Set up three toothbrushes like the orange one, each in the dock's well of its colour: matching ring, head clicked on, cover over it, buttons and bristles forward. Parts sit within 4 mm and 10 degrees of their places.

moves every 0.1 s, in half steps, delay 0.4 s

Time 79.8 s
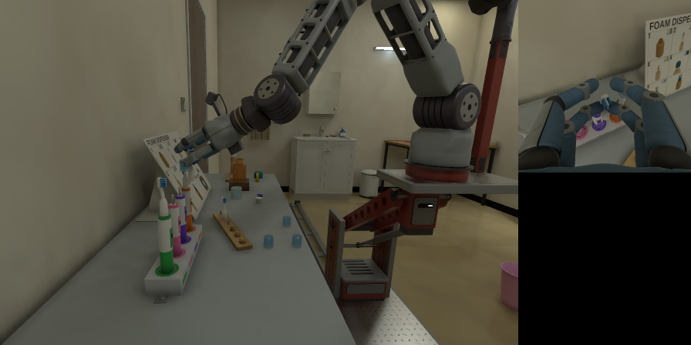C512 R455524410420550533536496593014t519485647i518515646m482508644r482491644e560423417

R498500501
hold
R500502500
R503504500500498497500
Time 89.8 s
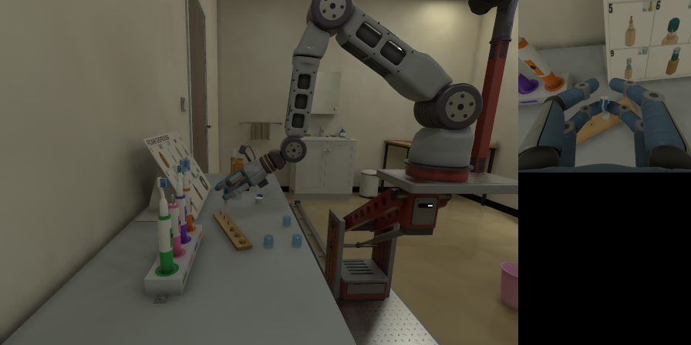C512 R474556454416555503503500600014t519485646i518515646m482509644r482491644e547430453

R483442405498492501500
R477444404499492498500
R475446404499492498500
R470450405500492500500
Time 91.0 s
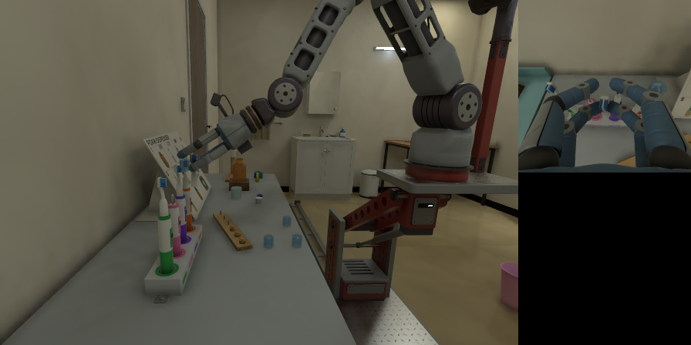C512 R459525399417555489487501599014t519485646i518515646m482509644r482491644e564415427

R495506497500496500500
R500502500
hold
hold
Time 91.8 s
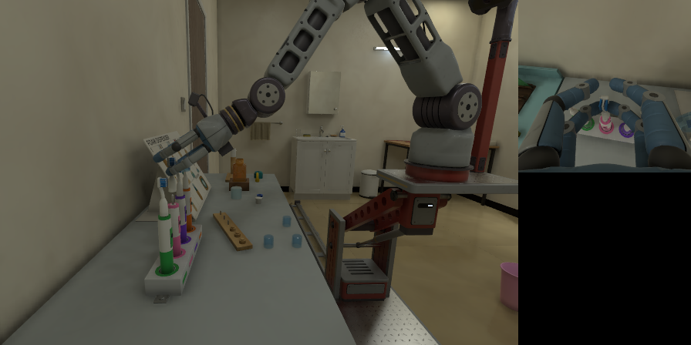C512 R452527393418555481478502598014t519485646i518515646m482509644r482491644e560420426

R500520500
R500518500
R500512500
hold
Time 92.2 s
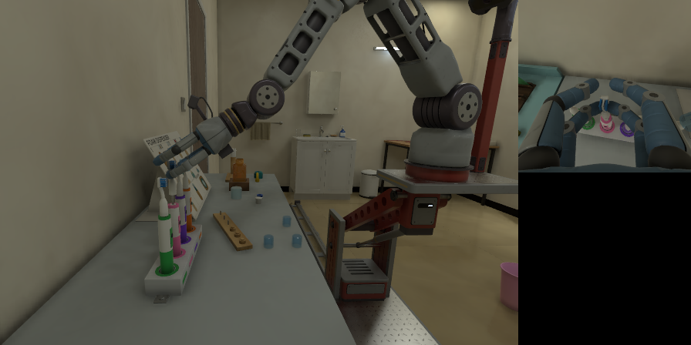C512 R452529392419556481478502598014t519485646i518515646m482509644r482491644e559421426

hold
hold
Rt500509499i500491499m500508498r500492498
hold
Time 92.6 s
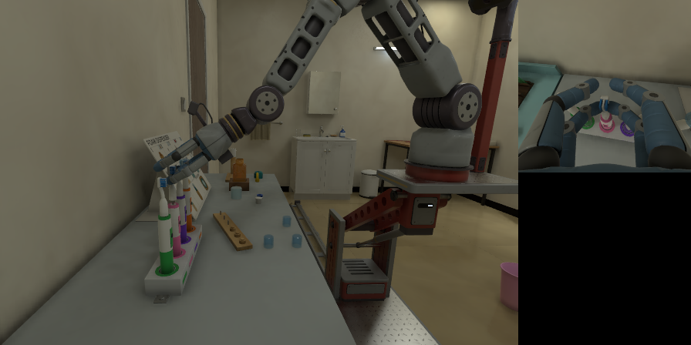C512 R452531392419556481478502598014t519485646i518515646m482509644r482491644e558422425

Rm500508498r500492498
Rt500502500m500511502r500489502
Rm500506504r500494504
Rm500502504r500499504
Rr500501503
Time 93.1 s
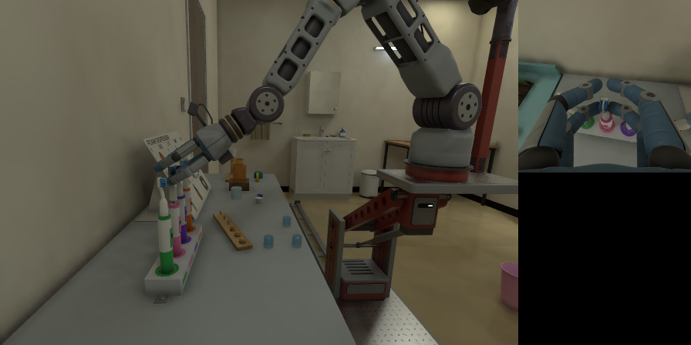C512 R452532392419556481478502598000t519493646i518508646m482514642r482486642e558422425

hold
Rm500499501
hold
hold
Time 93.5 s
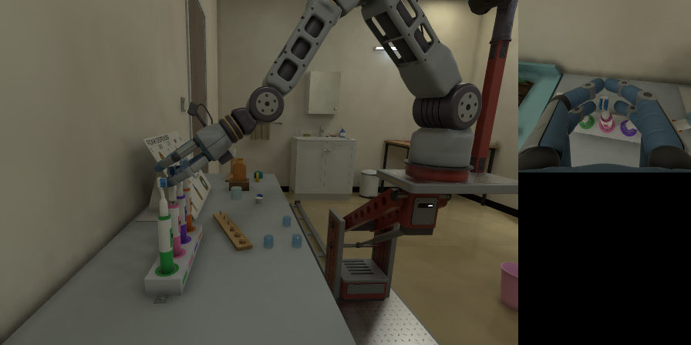C512 R452532392419556481478502598000t519493646i518507646m482521645r482479646e558422425

R504488502500504500500
R510478499500510500500
R519478497501516502500
R523488496503520500500
R521498500503520500500
R516508500502514499500
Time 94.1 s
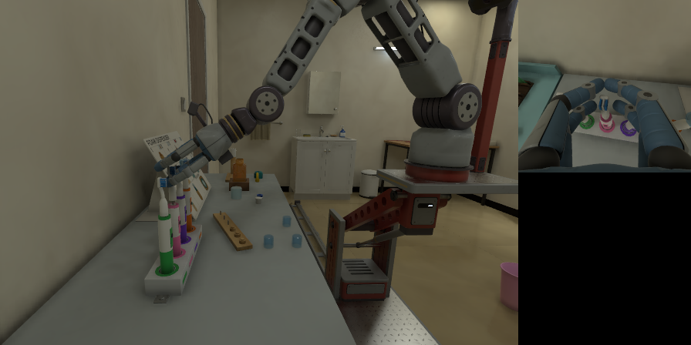C512 R453530392419556482480502598000t519493646i518507646m482520647r482480647e559421425

R508518501502508499500
R503520500
R500522500
R500524500i500498500
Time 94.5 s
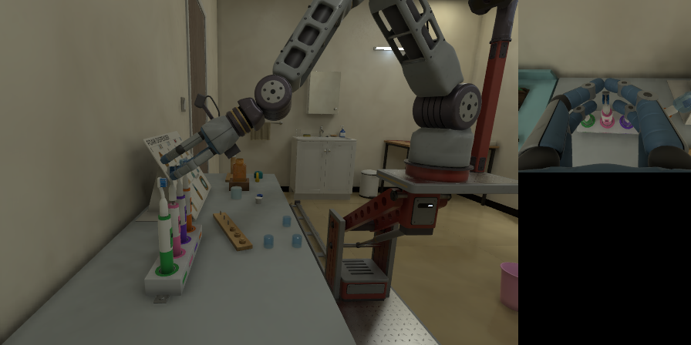C512 R457528392417556493492501600000t519493646i518507646m482520647r482480647e562420421

R502526499t499502499i500497499
R502526499
Ri500497500
R503520500t499503499
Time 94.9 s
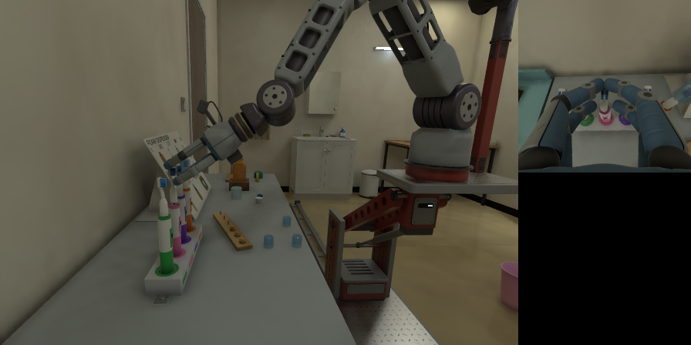C512 R457531393417555496495500600000t519493646i518507645m482520647r482480647e561421420

R503508500t499504499i500497501
R503496500t499505499i500498501
R500488500t500506498i500498501
R500486500t500502499
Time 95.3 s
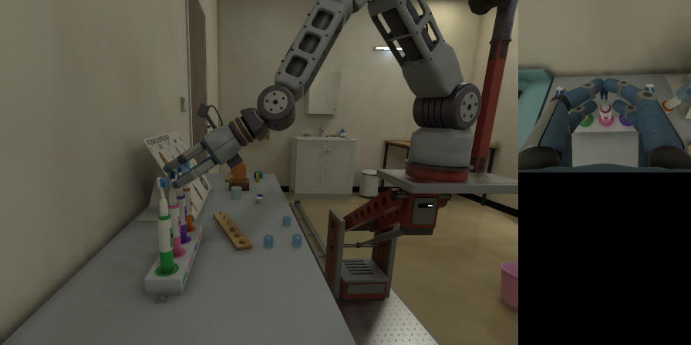C512 R457532393416554496495500600000t518493646i518506645m482520647r482480647e560422419

Rt501500500i500498499
R500496500i500499498
hold
Rt500501499
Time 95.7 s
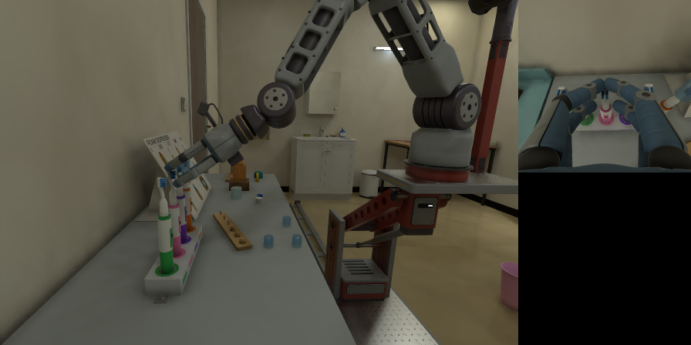C512 R457531393417556496495500600000t518494646i518507647m482520647r482480647e562420420

hold
R506496501t500492500i500508500m500495500r500505500
R514490501t500488501i500511501m500499500r500501500
R526494507500502500500t500486501i500513501m500503500r500497500
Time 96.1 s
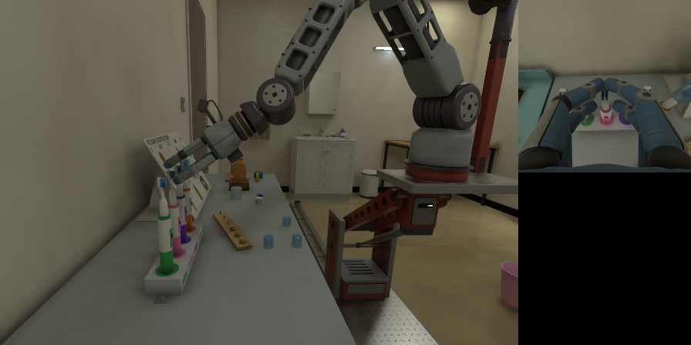C512 R457530393417556495495500600000t519493646i518507646m482520647r482480647e562420420

R540508514500506500500t500490500i500511500m500506500r500494500
R558526522500510500500
R573538528500512500500
R582546533500514500500i500501500
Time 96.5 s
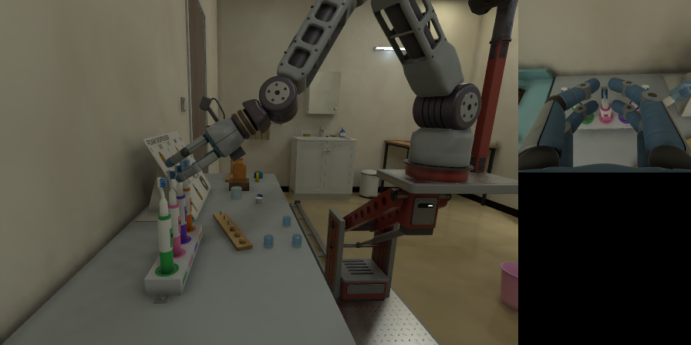C512 R460529393417556496495500600019t519482647i518517647m482518647r482481647e564418421

R588550536500516500500
R589554538500516500500
R589556535502516499500
R589556535502516499500
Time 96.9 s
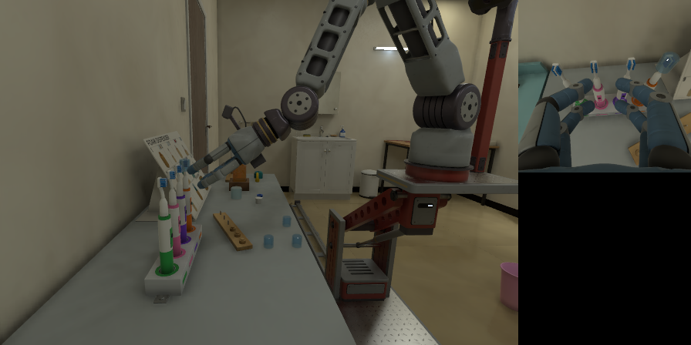C512 R474535399417556502503500600031t519477647i518524646m482523647r482477647e566417419

R588556536500516500500
R586556538500516500500
R588556536500514500500
R588556536502516499500
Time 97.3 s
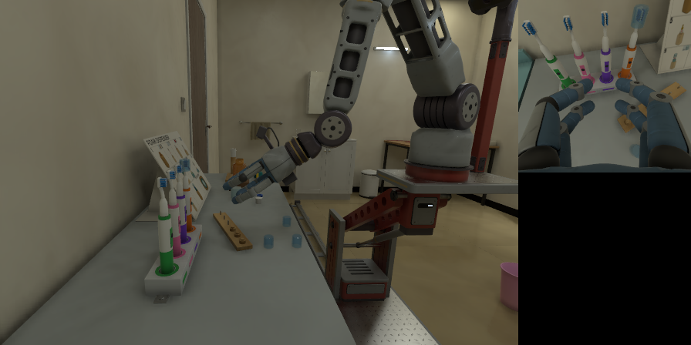C512 R492546406418556511513500599031t519477647i518523646m482523647r482476647e566420413

R586558535502516499500
R581556534500516500500
R574552532500512500500
R559544527500510500500
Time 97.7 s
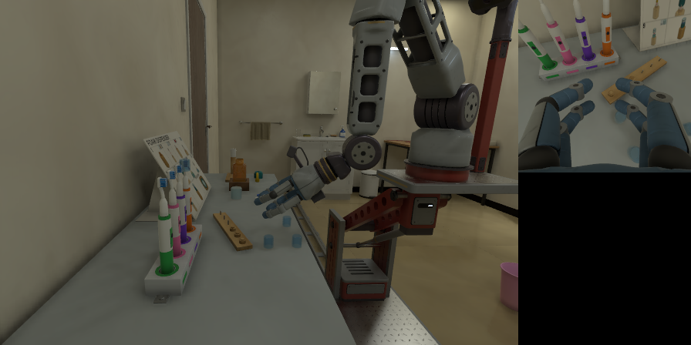C512 R510557414419556519523500597031t519477647i518523646m482523647r482476647e564427405

R541534518502508499500
R522522510
R509510505500502500500
hold
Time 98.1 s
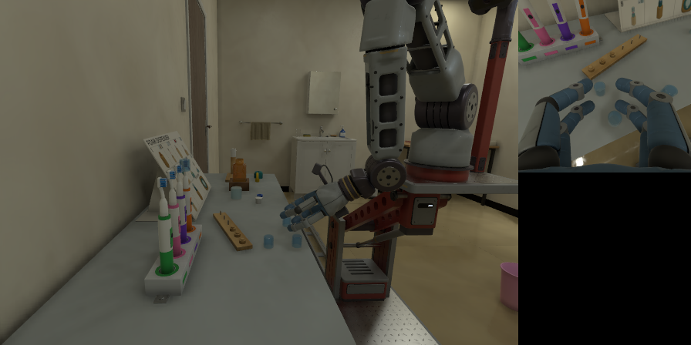C512 R525567420421556526532500595031t519477647i518523646m482523647r482476647e562439394

hold
hold
R493514501
R487528503
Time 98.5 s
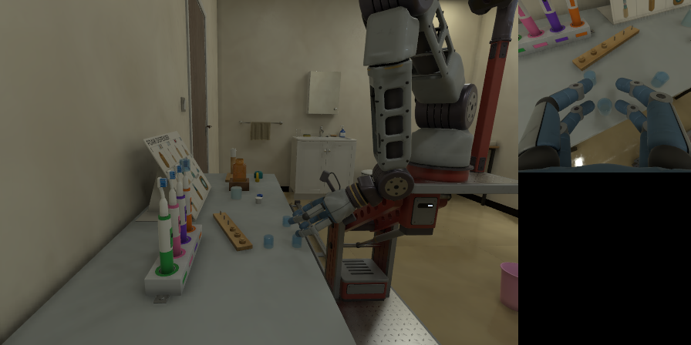C512 R528570422422556528534500594031t519476647i518523646m482523647r482476647e561443391

R488534505
R493530504
R496520501
hold
hold
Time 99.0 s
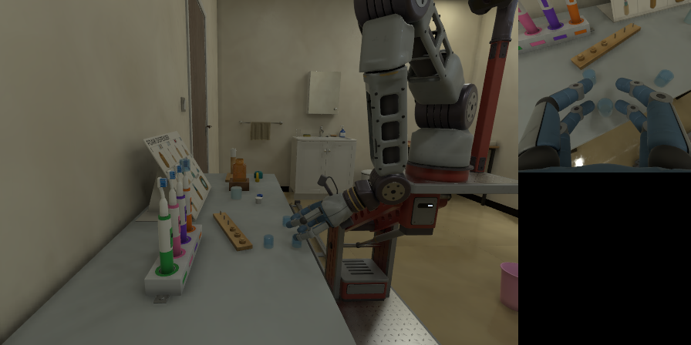C512 R526574422422556528534500594031t519476647i518523646m482523647r482476647e559447391

Rm500491500r500509500
Rm500482494r500518494
Rm500482493r500518493
Rm500482493r500518493
Rm500482493r500518493
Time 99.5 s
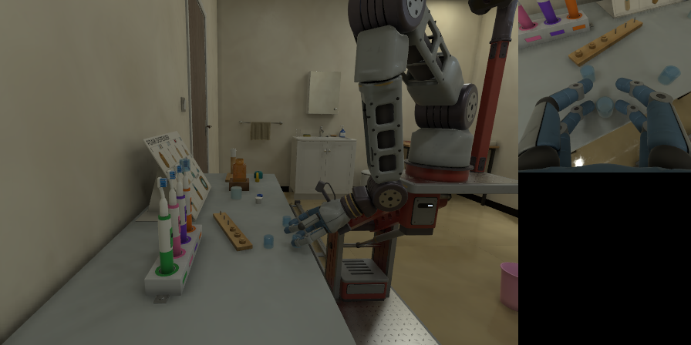C512 R525577422422556528534500594031t519476647i518523646m482523647r482477647e557450391

hold
hold
hold
hold
